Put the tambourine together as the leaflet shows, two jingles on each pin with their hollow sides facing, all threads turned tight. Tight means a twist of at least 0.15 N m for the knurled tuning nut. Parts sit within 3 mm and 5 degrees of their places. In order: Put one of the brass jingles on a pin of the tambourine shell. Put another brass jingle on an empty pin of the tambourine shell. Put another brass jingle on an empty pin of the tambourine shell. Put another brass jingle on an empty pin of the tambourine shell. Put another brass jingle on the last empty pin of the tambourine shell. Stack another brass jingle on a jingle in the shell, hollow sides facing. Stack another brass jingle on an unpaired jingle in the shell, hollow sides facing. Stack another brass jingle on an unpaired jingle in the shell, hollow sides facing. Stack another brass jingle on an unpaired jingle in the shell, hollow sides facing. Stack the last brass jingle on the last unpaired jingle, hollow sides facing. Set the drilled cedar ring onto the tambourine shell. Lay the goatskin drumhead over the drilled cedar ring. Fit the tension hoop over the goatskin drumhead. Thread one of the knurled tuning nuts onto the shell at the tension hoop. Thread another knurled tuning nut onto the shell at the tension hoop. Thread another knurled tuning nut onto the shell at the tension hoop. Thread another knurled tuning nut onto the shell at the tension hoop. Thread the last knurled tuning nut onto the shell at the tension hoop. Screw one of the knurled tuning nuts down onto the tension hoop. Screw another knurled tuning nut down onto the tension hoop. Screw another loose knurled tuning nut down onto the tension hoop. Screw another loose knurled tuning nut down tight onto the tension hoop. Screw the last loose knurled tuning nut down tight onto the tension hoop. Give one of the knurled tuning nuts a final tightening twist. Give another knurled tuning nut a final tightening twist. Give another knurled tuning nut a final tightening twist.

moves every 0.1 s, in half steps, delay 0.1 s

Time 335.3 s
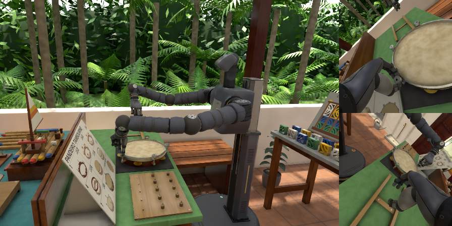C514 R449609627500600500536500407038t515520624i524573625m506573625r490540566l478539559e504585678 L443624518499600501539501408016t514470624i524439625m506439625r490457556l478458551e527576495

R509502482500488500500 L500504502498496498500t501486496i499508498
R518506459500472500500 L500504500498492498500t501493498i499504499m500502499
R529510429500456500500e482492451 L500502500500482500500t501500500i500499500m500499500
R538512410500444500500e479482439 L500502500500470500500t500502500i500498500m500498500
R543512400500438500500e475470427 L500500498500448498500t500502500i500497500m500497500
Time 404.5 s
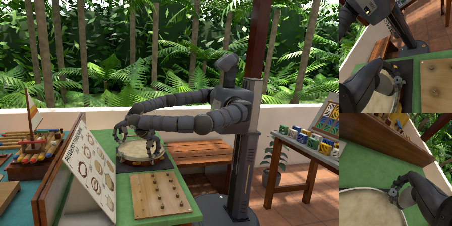C514 R432623559500600500403500524021t515529624i524565626m506564625r490543556l478542551e502574620 L483624514500600500433500425021t515472624i523437625m506436625r490457556l478458551e538570480

R500500502500420500500t500496501i500505500m500507500r500497503l500499503 L502500498500414500500m500495500r500504504l501503503e567498445
R500500502500416500500t500497500m500504500r500499505 L502500500502404500500r500501505l500501504
R500500502498414498500t500498500r500499504l501499506 L500498498502402502500i500498501r500501503l501501503e581490446
R500500502498416498500t500499500i499500500e497506532 L500500498500404502500r500499504l501501506
R500500502498418500500r500500502l500500503 L502500500500408500500
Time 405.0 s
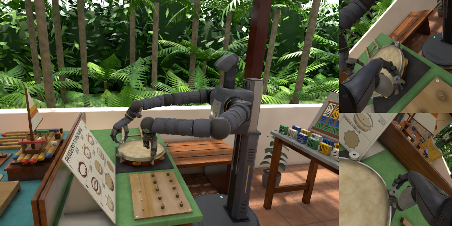C514 R432624558500600501412501452034t515523624i524571626m506571625r490541561l478540555e498577638 L483624514500600500508500400033t515478624i523429625m506429625r490459561l478460554e556569466

R498498502498422500500r500500502l500500502 L502500500500410500500r500499503
R500500500500432500500r500500502 L500498500500416502500r500500502
R500500500500448502500r500500502 L500498500502424502500
R500502500500458502500r500500502l501499501 L502500500502428500500
R500502502500474500500r500500502 L502500502500428500500r500501501e508482498
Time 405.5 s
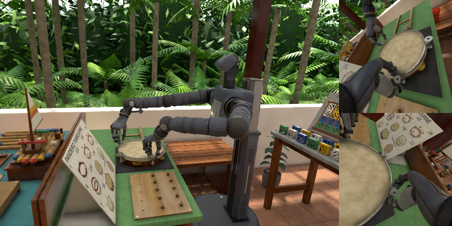C514 R432623559500600500460500408034t515522624i523571626m506571625r490541564l478540559e498579634 L483624514500600500577500437034t515478624i523429626m506429625r490459565l479461559e570565460

R500500500500490500500 L500500502500428500500
L498498502500426500500e486520503
L498500500500414500500
L498502498500404500500
L498498500500400500500
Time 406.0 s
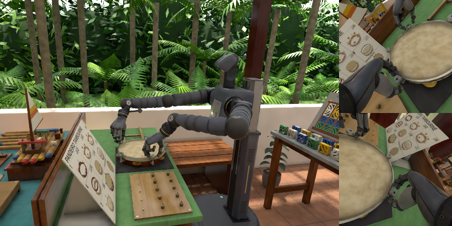C514 R432623559500600500471500404034t515522624i523571626m506571625r490541566l479539560e499578630 L484624514500600500600500503034t515478624i523429626m506429625r490460566l479461559e568566460

L498498502498402500500
L498500500498416500500
Re500502500 L500500500498438500500e446492534
L502500500500466498500
hold
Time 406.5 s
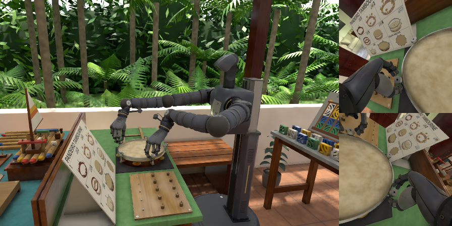C514 R432624559500600500471500404034t515522624i523571626m506571625r490541566l479539560e499578630 L483624514499600500568500574034t515478624i523429626m506429625r490460566l479461559e551567469

hold
L500500500498500500500
hold
L500500500500500500500
hold
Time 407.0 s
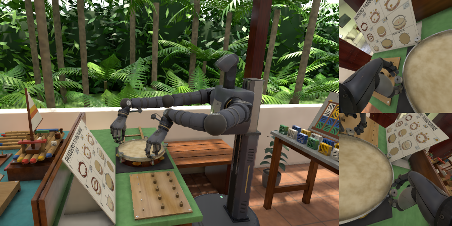C514 R432624559500600500471500404034t515522624i523571626m506571625r490541566l479539560e499578630 L483624514500600500564500577034t515478624i523429626m506429625r490460566l479461559e549566470

hold
hold
L500502500
hold
R500500500 L500500498
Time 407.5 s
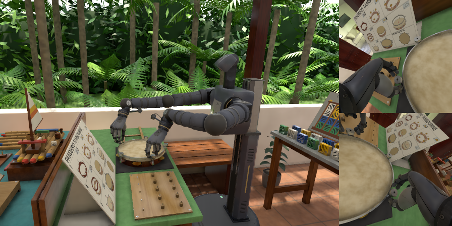C514 R432624559500600500471500404034t515522624i523571626m506571625r490541566l479539560e499578630 L483624514500600500564500577034t515478624i523429626m506429625r490460566l479461559e550566470

hold
R500500500
R498500500t500508500i500491500m500492500 L500498502t500491500i500509500m500509500
Rt500512500i500488500m500489500 L498498502t500498500i500502500m500501500
R498500500500506500500t500505500i500495500m500495500 L498498502500506500500t500492499i500505499m500504499r500500499l500499499
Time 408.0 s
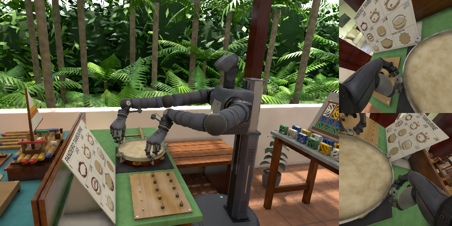C514 R432624558500600500471500404021t515529624i524564626m506565625r490541566l479539560e499578629 L483624514500600500564500577024t515473625i524434626m506434626r490460566l479461559e550566470

R498500500500516500500t500505499i500498499m500499499r500500499l500500499 L500498502500518500500t500495500i500506500m500506500r499500500l500499500
R498500500500534500500t501511496i499496498m500497498r500500497l500500497e492500538 L500498500500534500500t500499500i500505500m500505500r500500501
R500500500500554500500t502517494i499492497m500494497l501500497 L500500498500552500500t500502500i500505500m500505500r500500501l500500501
R500500500500566500500t502516495r500500497 L502500498500568500500t500494498i500502499m500501499e558496467
R500500498500574500500i499492497m500494498r500500497l501501497e497494520 L502500498500578500500t500486496i499504498m500503498r500500497l500500498
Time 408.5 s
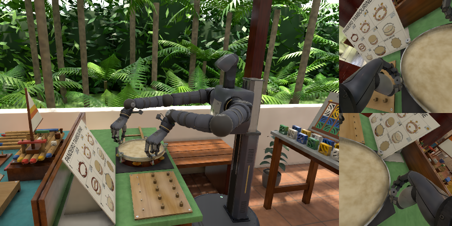C514 R431624559500600500443500418017t515531624i524563625m506562624r490541563l479539557e498578636 L483624514500600500585500553020t516473625i524438626m506438625r490460566l479461560e555566467

R500498498500576500500 L502500500502582500500t501480494i499508497m500505497l501500497
R500498498498576500500r500500497l500500498 L500500500502582500500t501483495r500500497e553494478
R500500498500576500500t503515495i498492498l500500498 L500500500502580500500i498510497r500500497l501499498
R500498498500574500500t503516495r500501497l500500498 L500500500500578500500t501486496r500500497l500500498
R498498498500572500500 L500500500500576500500t501485496r500500497l500500498
